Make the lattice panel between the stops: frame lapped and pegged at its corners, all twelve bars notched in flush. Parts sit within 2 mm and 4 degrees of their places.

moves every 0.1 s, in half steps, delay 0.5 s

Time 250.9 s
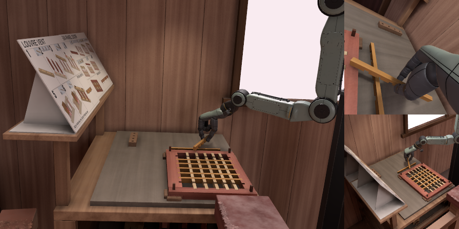C515 R547629631490599506414488549000t520541649i522568650m508552585r487549576e656574574

R496502440498464501500
R496502440497464499500
R496500440497464499500
R496500440498464501500
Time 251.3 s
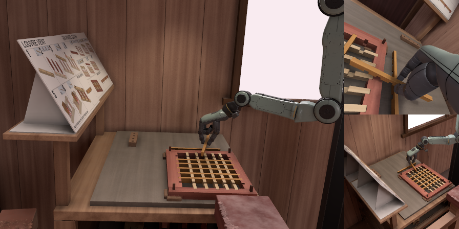C515 R547629619489599503404488527000t520541649i522568650m508552585r487549576e659574573

R498500439498464501500
R496500440497464499500
R496500440497464499500
R495500438499464498500
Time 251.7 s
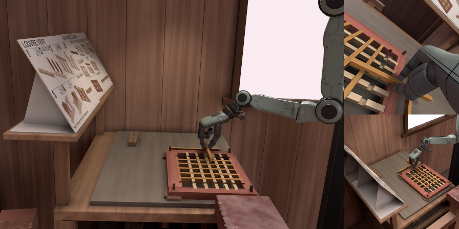C515 R546629606488599500401488500000t520541649i522568650m508552585r487549576e660574573

R496502440499464498500
R496500440497464499500
R496500440497464499500
R494500441498464501500
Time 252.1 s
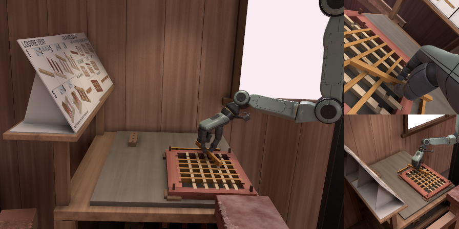C515 R545629592489599497405488473000t520541649i522568650m508552585r487549576e659574574

R495500438498464501500
R495500438497464499500
R496500440499464498500
R496500440499464498500
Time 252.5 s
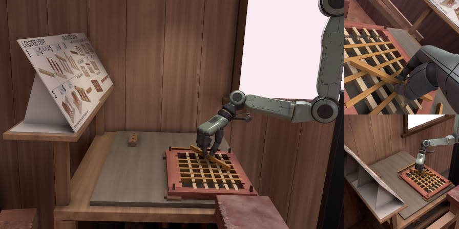C515 R545629578490599494416489447000t520541649i522568650m508552585r487549576e656574576

R496500440497466499500
R494498441497466499500
R494498441499464498500
R496500440500464500500
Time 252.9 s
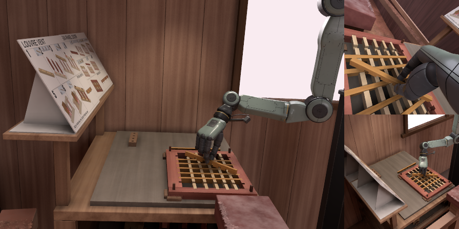C515 R544629564492599491434488426000t520541649i522568650m508552585r487549576e650574577

R495500438498464501500
R495498443497466499500
R495498451499470498500
R497500456500476500500
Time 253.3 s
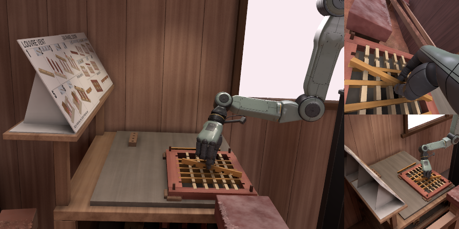C515 R543629549496599490459489409000t520541649i522568650m508552585r487549576e639574578

R498500463498478501500
R497498473498484501500
hold
hold
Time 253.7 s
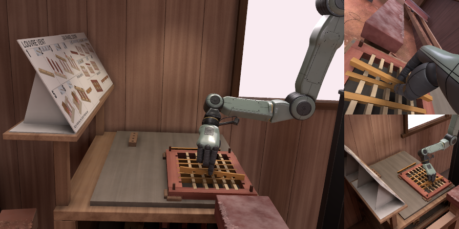C515 R543629536499599489484489402000t520541649i522568650m508552585r487549576e629572576

hold
hold
R499502498504502494500
R499506496509504490500
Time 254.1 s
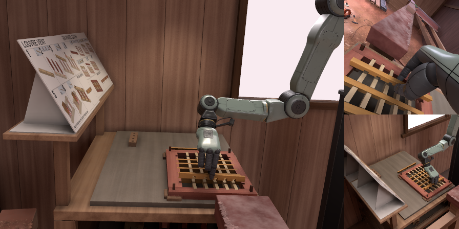C515 R542629530500599489495489401000t520541649i522568650m508552585r487549576e624571575

R499508496
R501508497
R502508499
R501510502
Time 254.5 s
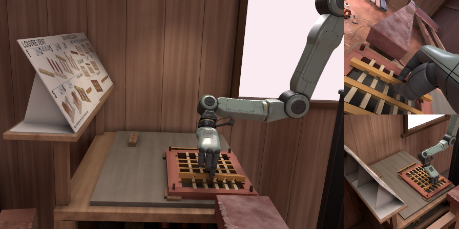C515 R543629531500599489495489401000t520541649i522568650m508552585r487549576e624571575

R500510500
R500510500
R500506500
hold
